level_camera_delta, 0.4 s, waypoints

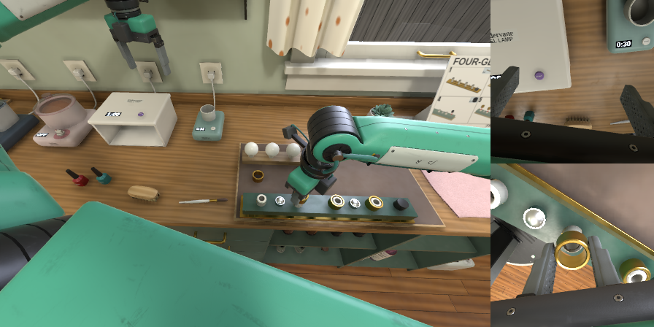R 142 416 222, 0 100 1, 76 -1 65, 35. L -281 249 549, 0 100 0, 95 0 -32, 110. Base. Camera 1368, 0 79 61, 100 0 0

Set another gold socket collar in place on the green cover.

R500524500500500500490 L500500500500500500500 B500500500
